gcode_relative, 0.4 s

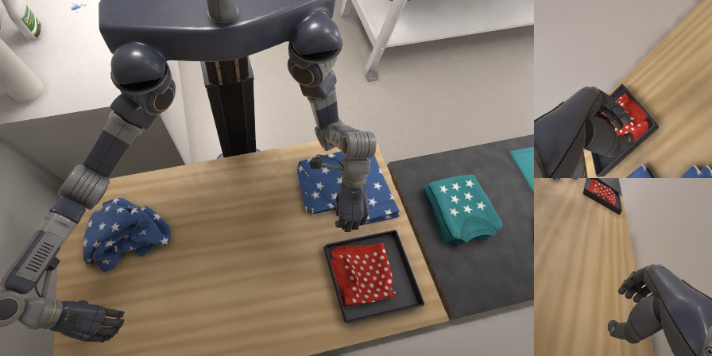R 553 -436 965, 0 6 -100, 44 89 5, 46, tips 15 16 124, 21 77 126, 4 77 125, -13 78 121, -28 81 110. L 446 222 990, 5 -1 -100, -98 21 -5, 13, tips 15 -33 125, 21 -61 125, 4 -61 125, -13 -62 122, -28 -63 109. Base. Camera 645 -47 1852, -39 10 -92, 22 97 1

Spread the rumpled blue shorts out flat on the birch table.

T1 G91 G1 X-62.1 Y19.1 Z-20.5 A7.6 B-1.3 C9.2 S31.8
T1 M100 (thumb) 0.1 3.9 0.0
T1 M100 (index) 0.0 -3.2 0.0
T1 M100 (middle) 0.0 -0.8 0.0
T1 M100 (ring) 0.0 -1.0 0.0
T1 M100 (little) 0.0 -2.9 0.0
T2 G91 G1 X-0.4 Y-0.1 Z0.2 A0.0 B0.0 C0.0 S13.5
